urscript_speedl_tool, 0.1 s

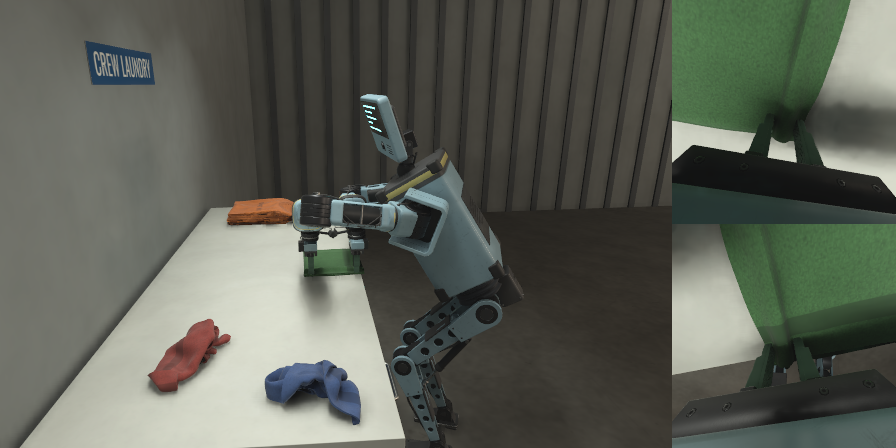R 64 670 1606, -1 100 -1, -6 1 100, 28. L -107 670 1596, -1 100 0, 7 0 -100, 28. Base. Camera 1489, -1 29 96, 100 2 0

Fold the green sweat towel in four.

speedl(in_tool([0.000, 0.009, -0.004, 0.00, -0.03, 0.00]), a=5) # right
rq_move(194) # right
speedl(in_tool([0.001, -0.008, 0.000, 0.00, 0.00, 0.00]), a=5) # left
rq_move(195) # left
set_base([0.000, 0.000, 0.00])
